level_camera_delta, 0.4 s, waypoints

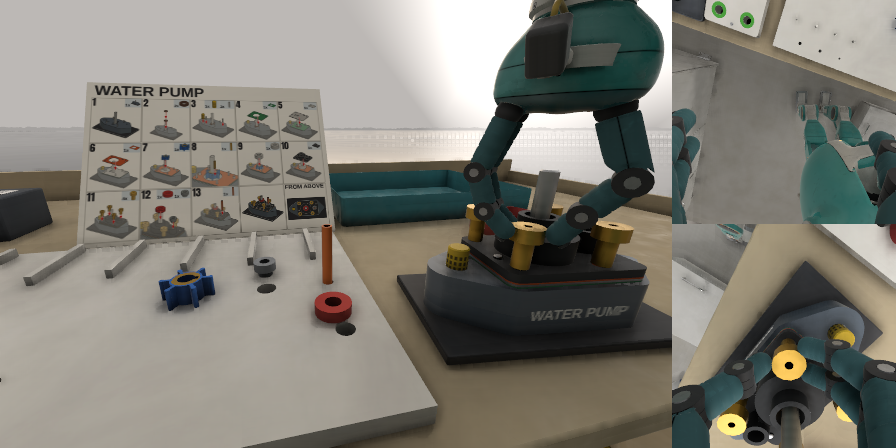R 164 74 224, 1 100 0, -74 1 67, 20, tips 0 -18 144, 12 18 146, -12 20 146. L -355 -213 -18, 0 100 0, 88 0 48, 126, tips 0 75 145, 12 -74 147, -12 -74 147. Base. Head -29 18. Camera 185, 0 31 95, 100 0 0

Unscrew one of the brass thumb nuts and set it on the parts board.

R498501500500606499497t500500500i500499500m500497499 L500500500 B500500500 E501499
